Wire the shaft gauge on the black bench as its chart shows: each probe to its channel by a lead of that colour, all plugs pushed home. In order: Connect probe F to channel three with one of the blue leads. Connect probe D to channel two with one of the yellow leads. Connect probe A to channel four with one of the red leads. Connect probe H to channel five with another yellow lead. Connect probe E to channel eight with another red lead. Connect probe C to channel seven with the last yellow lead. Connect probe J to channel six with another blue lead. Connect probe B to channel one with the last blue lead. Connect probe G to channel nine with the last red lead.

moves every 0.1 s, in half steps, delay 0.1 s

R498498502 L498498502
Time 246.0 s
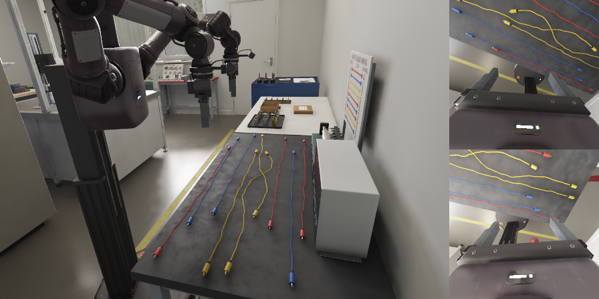C523 R481557445500600500503500400110e428472392 L505555536500600500503500400110e447474584

B503502497
B510507489
R500500502 B520515478
L504504504 B529521469
B536526461
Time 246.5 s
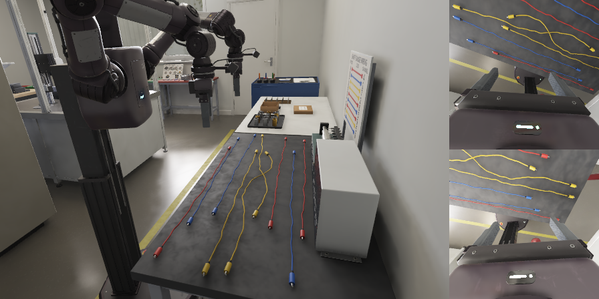C523 R483557444500600500499500400110e429472395 L512554533500600500499500400110e455474584

B542529456
B545531452
B545531452
B542529454
B538526458
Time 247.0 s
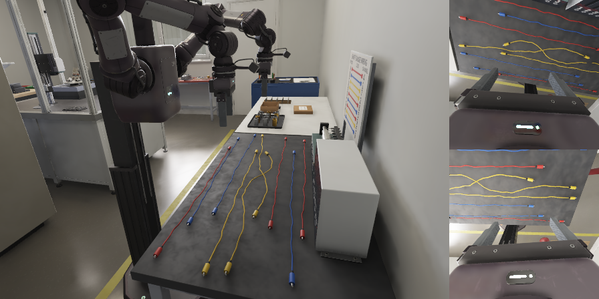C523 R498557445500600500481500402110e434472404 L542555527500600500481500402110e492474587

B532523465
B524518474
B514511484
B505504494
hold
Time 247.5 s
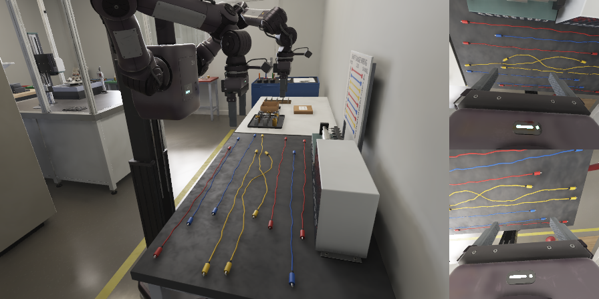C523 R506557443499600500471500404110e437472410 L558555521499600500471500404110e517474585

hold
hold
hold
hold
hold
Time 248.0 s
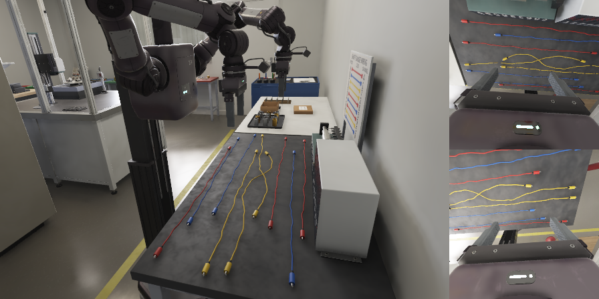C523 R505557442500600500471500404110e437472410 L557554520500600500471500404110e517474584

hold
hold
hold
L498498502
R500490502e508490503 L500490502e503492494
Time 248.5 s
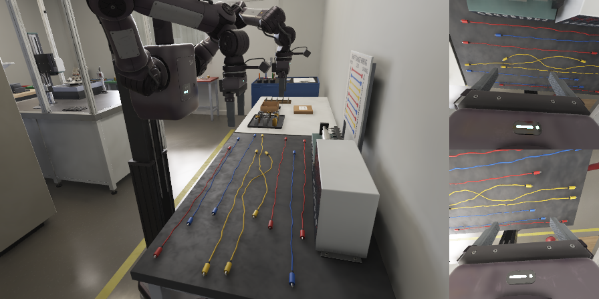C523 R505557443500600500471500404110e437472410 L557554521500600500471500404110e518474585

R500476502e506474503 L500476502e503478494
R498460502e506462503 L498462502e503464494
R496450502e504456502 L496450502e501458494
R496448502e504456504 L496448502e501458494
R498452502e506456505 L498454502e501460494
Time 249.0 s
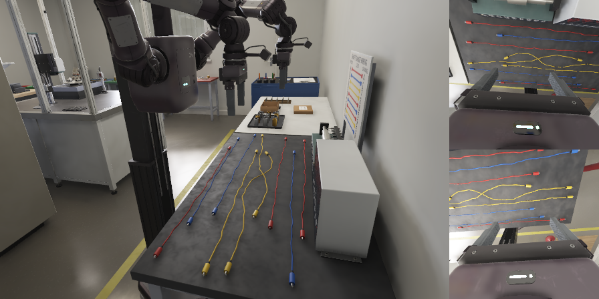C523 R505548443500600500471500404110e437465410 L557545520500600500471500404110e517467585

R500460502e508458503 L498460502e503462494
R500462502e508460501 L500462502e503462494
R498460502e506460501 L498460504e502462496
R498458502e506460501 L498460504e502462496
R496464502e506460501 L496464502e503462494
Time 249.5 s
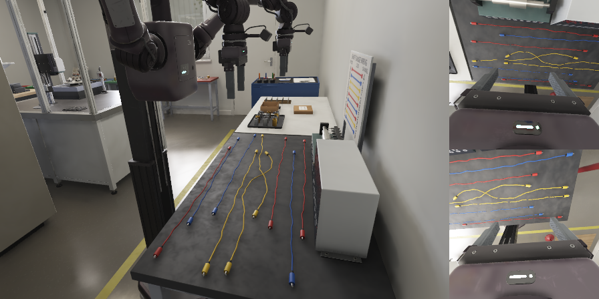C523 R505536442500600500471500404110e437453411 L557533521500600500471500404110e517455584

R496476502e510466499 L496474502e507468495
R498488502
hold
hold
hold
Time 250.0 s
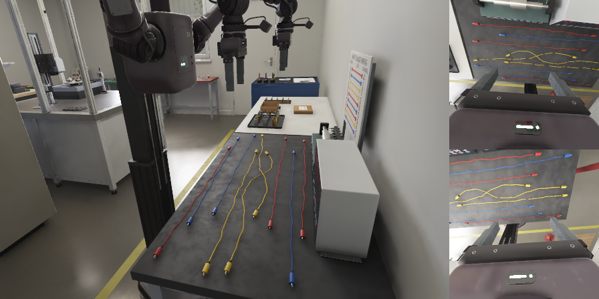C523 R505532442500600500471500404110e438447410 L557529521500600500471500404110e518449585

hold
R490508497 L499510512
R483520488 L501526524
R472538475500502500500 L508548539500498500500
R466552464498508498500 L514566554498494498500
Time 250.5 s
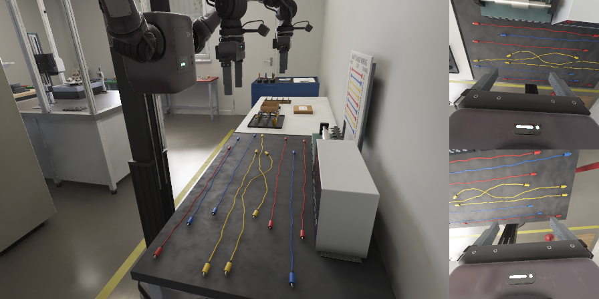C523 R503535440500600500471500404110e436448409 L558533524500600500471500404110e518450587

R462560460498514496500 L516576562499488494500e511536549
R458564457498520496460 L515580566499484492500
R456564455496524496460 L515580564497482490500e512556556
R456562455497526494460e460546476 L517578564497482490460e512568558
R458562455497526494500e456544481 L517580566499482490460e508570553
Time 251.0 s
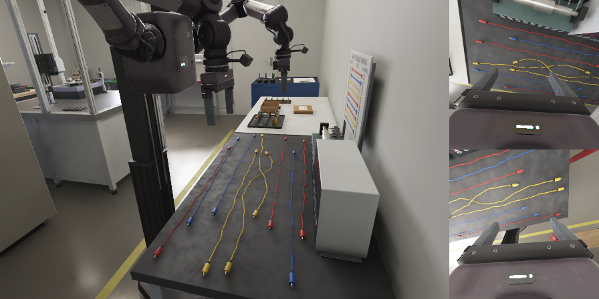C523 R492553428503600499455500411110e427462399 L563556541506600499484500401110e521462601

R458564455495526493460e457540487 L517580566499480490460e503570549
R459562453494526495460e457544491 L517578564499480490500e499570546
R458560455494524495460e455554491 L518576562499482490460e494568542
R458560455494524495470 L516576562501482490460e490568539
R458558455494526495500 L516576562501482490460e486562535
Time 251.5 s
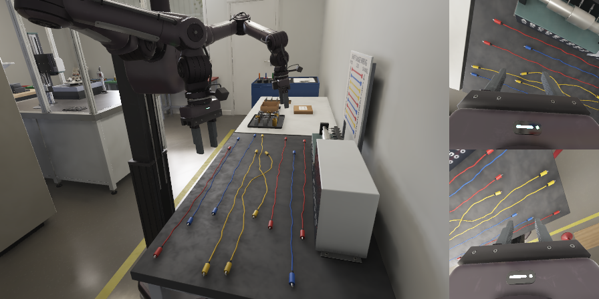C523 R482571416508600494435501424038e412477395 L568578558515599500503500400069e521482616

R467554454494526495500 L517576564501482490464e483560532
R483548456494526495500 L517576564501480488500
R500542458492526495500 L517570552501478488500
R516538459492526495500 L516558538501476490500
R534534459490526495500 L514546520503474490500
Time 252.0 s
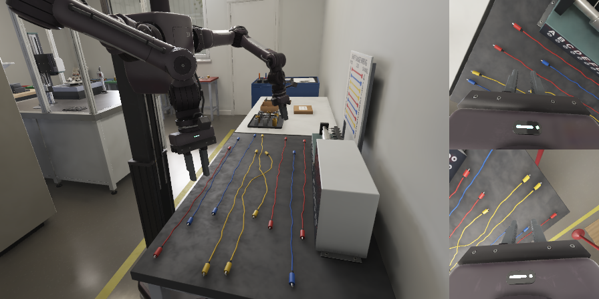C523 R478585403510599486418500443030e409477395 L573599574524597505522500403026e517496623

R549534459490526495500 L510538503503472490500e516528480
R555536459490526495500 L507530487503470492500e523532472
R556540462488526495500 L507524475503468492500e524546466
R547536471490522497500 L505516468503474492500e511572471
R538526480492516497500 L502514478503480494500e494588483
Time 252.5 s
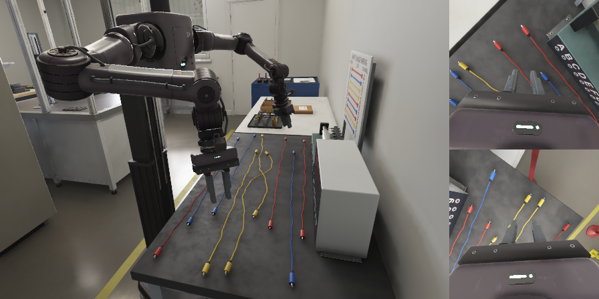C523 R492597392509596475406500466030e414512392 L577609572529594516549500413026e522505618

R532520485492512497500 L502512484502482496500e486592482
R530520485492514497500 L501512486502482496500e481598474
R534526479492516497500 L504514482503478494500e474606461
R541530476492518499500 L504518478503476494500e472606445
R545534473492520499500 L503522476505474494500e473598431
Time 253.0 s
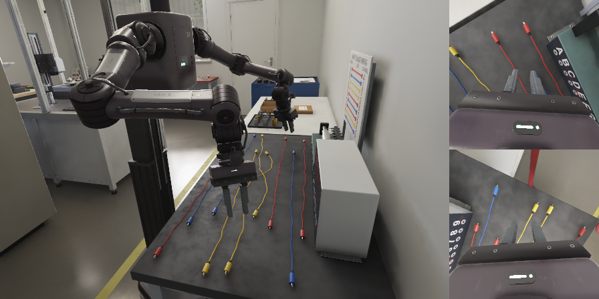C523 R502604386507594468402500480030e424529396 L578613566529593524565500424026e517531611

R552538467490522499500 L505526472505470494500e475586417
R556542464488524499500 L505526468507466495500e477572409
R558542464486526497500 L502526466507466495500e483552412
R558542466486526499500e570538540 L502526464507466493500e494530425
R556544466488526499500e572536546 L504524466509466493500e505512436
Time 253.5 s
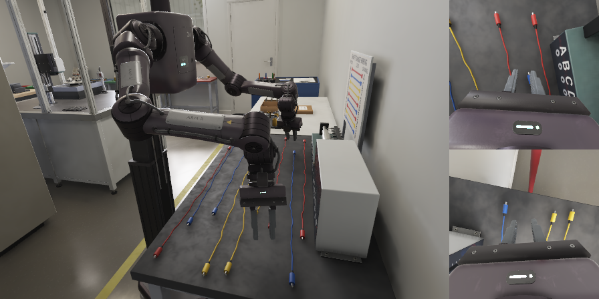C523 R518616376498591458400500503030e441540404 L579621558523590537585500447026e510553590

R551544469490524501500e572518540 L503522468509468495500e510502445
R543536474490520501500e569500531 L503518474506472497500e511496457
R532528479490516499500e562492527 L502514480504478496500e510494467
R520518486 L501510488502488496500
R511508493498502498500 L499506494
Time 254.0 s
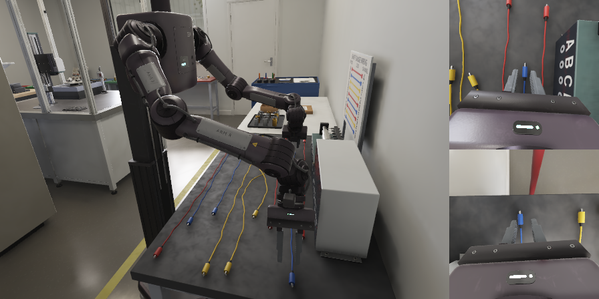C523 R530627369488587452403499523030e460544414 L580627550514587548596501471026e510555576

hold
hold
hold
hold
hold
hold
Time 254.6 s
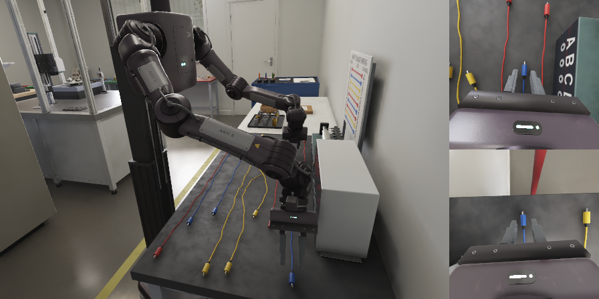C523 R532628368489587452403500523030e462543415 L580628549514586548596500471026e511555575

R496496504 L496496504
R495494506 L495496506
hold
hold
hold
R498500502 L498500502
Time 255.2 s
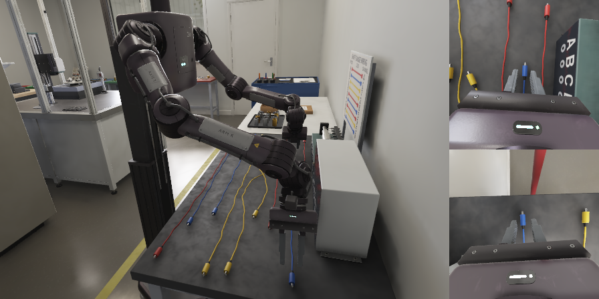C523 R531628368489587452403500523030e462543414 L580628550515586548596500471026e511555575

R498508498498502500500 L500508504500498500500e502498498
R501520494498504500500 L501520508498496500500e504498498
R501528494500504500500 L503530510498496500500e506496497
R499530494 L505534511e507494495
R497524494498502500500 L501526508e505496494
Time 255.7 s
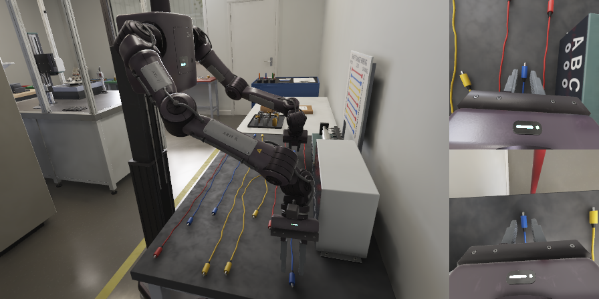C523 R532633366487587452403500525030e465543417 L581633551513587548596500474026e511555576

R496512498 L499514506e502498496
R496502502 L498504504500500500500
L496498504
hold
R496498504500500500470 L498500502500500500474
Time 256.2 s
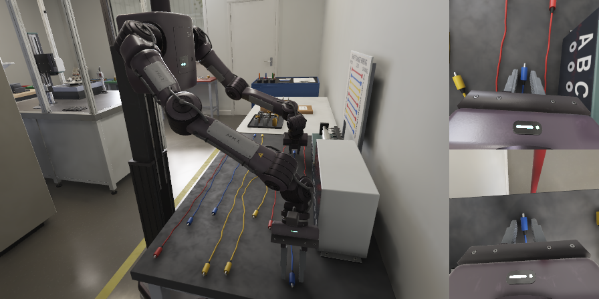C523 R532636365487586451403500526030e468543419 L581636552513587548596500474026e510555576

L498500502
R498496502
hold
hold
R496496504
